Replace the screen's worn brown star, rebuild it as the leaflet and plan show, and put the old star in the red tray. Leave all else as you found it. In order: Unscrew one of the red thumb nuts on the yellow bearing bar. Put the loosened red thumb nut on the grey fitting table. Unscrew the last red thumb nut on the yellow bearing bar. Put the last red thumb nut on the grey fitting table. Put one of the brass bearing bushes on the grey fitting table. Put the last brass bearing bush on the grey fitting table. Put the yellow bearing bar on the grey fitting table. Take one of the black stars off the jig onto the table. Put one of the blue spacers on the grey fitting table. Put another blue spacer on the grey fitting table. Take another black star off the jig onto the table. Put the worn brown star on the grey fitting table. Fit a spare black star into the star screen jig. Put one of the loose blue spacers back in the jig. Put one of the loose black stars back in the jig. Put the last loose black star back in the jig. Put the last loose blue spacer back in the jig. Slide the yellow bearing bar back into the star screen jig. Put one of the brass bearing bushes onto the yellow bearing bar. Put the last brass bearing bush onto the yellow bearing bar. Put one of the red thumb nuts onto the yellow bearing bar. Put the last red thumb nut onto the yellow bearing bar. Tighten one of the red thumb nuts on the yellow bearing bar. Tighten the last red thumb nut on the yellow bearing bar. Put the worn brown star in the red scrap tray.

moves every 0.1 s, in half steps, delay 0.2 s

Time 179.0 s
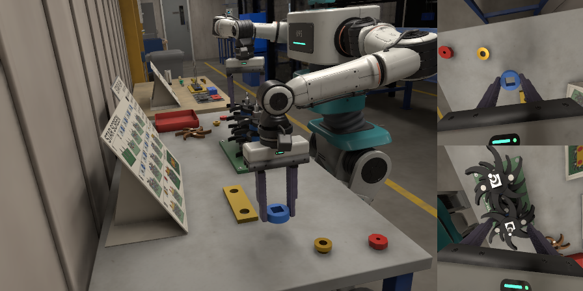C521 R520580554500600500403500523097e503512627 L524607416500600500402500480052e598529428

R495422512500500500460 L500400527
R488430532500500500460 L502402540
R478450558500500500460 L502410555
R468478584500500500463 L500418569
R460496599e521510599 L499430582
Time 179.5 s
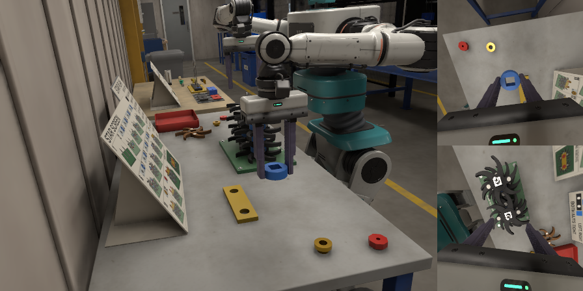C521 R517562561500600500403500523069e505504635 L525582424500600500402499480052e599525428

R459502603 L501444592
R459500603 L501456598
R459500603 L500468602
R459502603 L499478606e462486506
R459504603 L500486608e458486508
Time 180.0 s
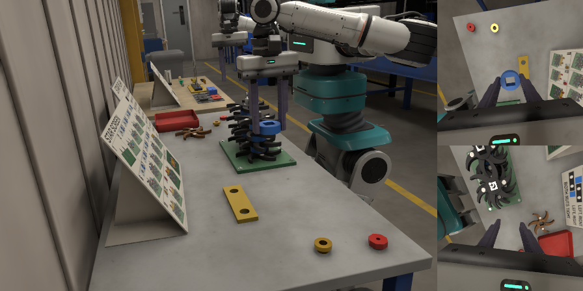C521 R506561588500600499403500523054e514509662 L525567449500600499402499479052e594523429

R460512601 L500492608e454490510
R460522599 L502498609e448490513
R461536594 L499500609
R463550590 L499500609
R466566580 L500500608
